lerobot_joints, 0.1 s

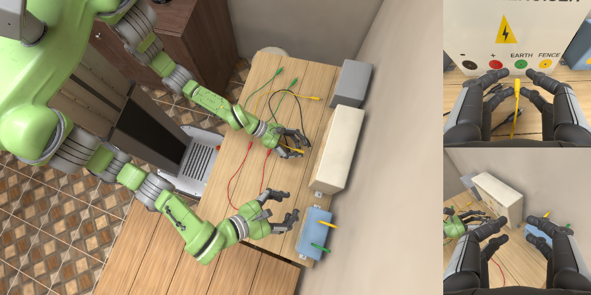R joints 13 3 59 70 81 -114 88, 642 -146 1112, 58 58 -58, 71 -71 0, 31, tips 18 -24 147, 18 24 146, -18 24 146, -18 -24 146. L joints -19 -22 46 79 -6 -50 124, 631 73 922, 89 -6 -46, -7 -100 0, 27, tips 18 22 146, 18 -21 146, -18 -12 145, -18 12 145. Torso joints 712. Base. Camera 629 -198 1847, -28 20 -94, 92 34 -20
{"right_j1.pos": 12.7, "right_j2.pos": 2.7, "right_j3.pos": 58.9, "right_j4.pos": 70.1, "right_j5.pos": 81.5, "right_j6.pos": -114.1, "right_j7.pos": 88.3, "right_grip.pos": 25, "right_thumb_x.pos": 18.4, "right_thumb_y.pos": -23.6, "right_thumb_z.pos": 146.6, "right_index_x.pos": 18.4, "right_index_y.pos": 23.9, "right_index_z.pos": 146.3, "right_middle_x.pos": -18.4, "right_middle_y.pos": 23.9, "right_middle_z.pos": 146.3, "right_ring_x.pos": -18.4, "right_ring_y.pos": -23.9, "right_ring_z.pos": 146.3, "left_j1.pos": -18.6, "left_j2.pos": -21.8, "left_j3.pos": 45.7, "left_j4.pos": 79.5, "left_j5.pos": -6.2, "left_j6.pos": -50.3, "left_j7.pos": 124.4, "left_grip.pos": 21, "left_thumb_x.pos": 18.4, "left_thumb_y.pos": 21.5, "left_thumb_z.pos": 146.4, "left_index_x.pos": 18.4, "left_index_y.pos": -21.2, "left_index_z.pos": 146.2, "left_middle_x.pos": -18.4, "left_middle_y.pos": -11.6, "left_middle_z.pos": 144.6, "left_ring_x.pos": -18.4, "left_ring_y.pos": 12.1, "left_ring_z.pos": 144.8, "t1.pos": 711.9, "forward.pos": 0.0, "left.pos": 0.0, "turn_left.pos": 0.0}

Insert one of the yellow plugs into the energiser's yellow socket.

{"right_j1.pos": 12.8, "right_j2.pos": 2.7, "right_j3.pos": 58.9, "right_j4.pos": 70.0, "right_j5.pos": 81.5, "right_j6.pos": -114.1, "right_j7.pos": 88.3, "right_grip.pos": 25, "right_thumb_x.pos": 18.4, "right_thumb_y.pos": -24.2, "right_thumb_z.pos": 146.8, "right_index_x.pos": 18.4, "right_index_y.pos": 24.2, "right_index_z.pos": 146.3, "right_middle_x.pos": -18.4, "right_middle_y.pos": 24.2, "right_middle_z.pos": 146.3, "right_ring_x.pos": -18.4, "right_ring_y.pos": -24.3, "right_ring_z.pos": 146.3, "left_j1.pos": -26.0, "left_j2.pos": -17.3, "left_j3.pos": 44.2, "left_j4.pos": 76.3, "left_j5.pos": -14.9, "left_j6.pos": -54.3, "left_j7.pos": 137.0, "left_grip.pos": 21, "left_thumb_x.pos": 18.4, "left_thumb_y.pos": 21.5, "left_thumb_z.pos": 146.4, "left_index_x.pos": 18.4, "left_index_y.pos": -21.2, "left_index_z.pos": 146.2, "left_middle_x.pos": -19.4, "left_middle_y.pos": 0.5, "left_middle_z.pos": 139.6, "left_ring_x.pos": -20.4, "left_ring_y.pos": 0.1, "left_ring_z.pos": 139.8, "t1.pos": 711.9, "forward.pos": 0.2, "left.pos": 0.0, "turn_left.pos": 0.0}
